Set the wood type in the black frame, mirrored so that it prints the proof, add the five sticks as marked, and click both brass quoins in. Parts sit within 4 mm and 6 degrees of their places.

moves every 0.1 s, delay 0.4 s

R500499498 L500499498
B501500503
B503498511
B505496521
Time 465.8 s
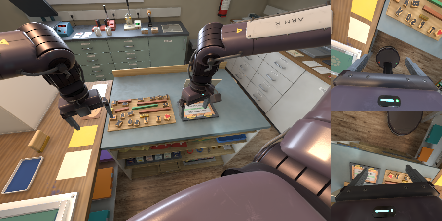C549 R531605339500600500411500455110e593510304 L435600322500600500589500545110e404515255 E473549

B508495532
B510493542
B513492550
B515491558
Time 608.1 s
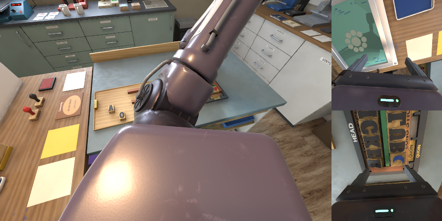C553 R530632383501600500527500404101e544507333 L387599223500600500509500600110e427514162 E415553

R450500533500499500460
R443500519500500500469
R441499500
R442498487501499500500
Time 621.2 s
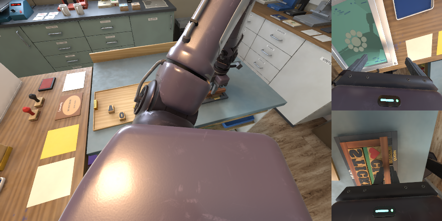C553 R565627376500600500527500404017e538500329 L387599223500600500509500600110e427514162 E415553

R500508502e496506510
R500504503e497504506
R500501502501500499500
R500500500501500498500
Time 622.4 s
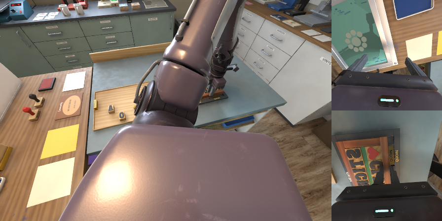C553 R564632377502600500527500404017e533502336 L387599223500600500509500600110e427514162 E415553

hold
R501499499500500500500
R501498498
R500493499
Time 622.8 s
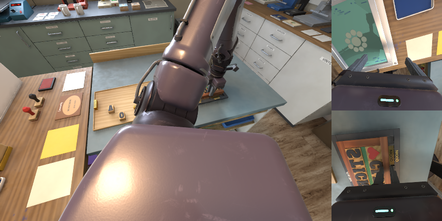C553 R564631377503600501527500404017e533502336 L387598223500600500509500600110e427514162 E415553

R497488500500498500540e490493499
R481486505500490500540e481490501
R462487512500483500540e476490502
R450492516500478500540e474493504
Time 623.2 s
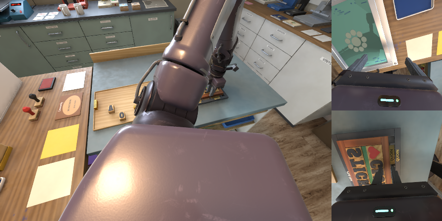C553 R564631377502600501527500404023e533501335 L387598223500600500509500600110e427514162 E415553

R445497516500475501537e474496507
R444500515499474501500e475498507
R444500514499474501500e476500507
R443499512500473501500
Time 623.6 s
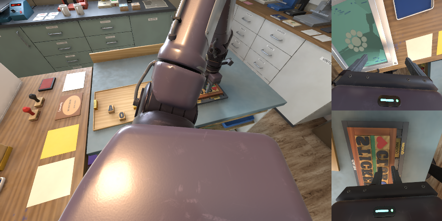C553 R555626381502600501540500409033e526497335 L387598223500600500509500600110e427514162 E415553

R442498509500473501500
R441499505500473501500
R441499501500472501500
R442499495500472500500
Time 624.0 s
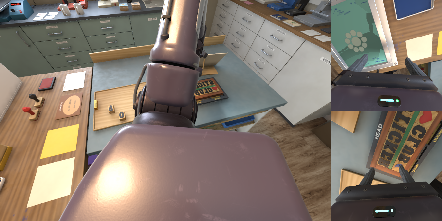C553 R530626388501600501572500431070e515496338 L387598223500600500509500600110e427514162 E415553

R444499487500473500500
R449499474500475501500
R456499462500478501500e499494493
R464499453500481501500e520496496
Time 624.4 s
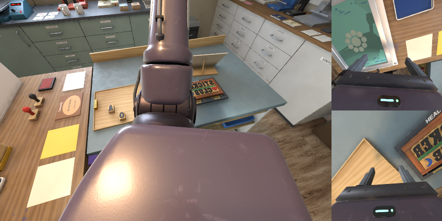C553 R504625391500600501594500467070e505496339 L387598223500600500509500600110e427514162 E415553

R471499450499484501500e529501501
R475501450499485500500e526508508
R477504455500487500500e520514514
R485507472500492500500e508514514
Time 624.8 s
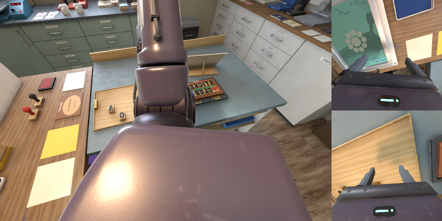C553 R481626380500600501600500505070e499493336 L387599223500600500509500600110e428514162 E415553

R495509489
R500506497
hold
hold
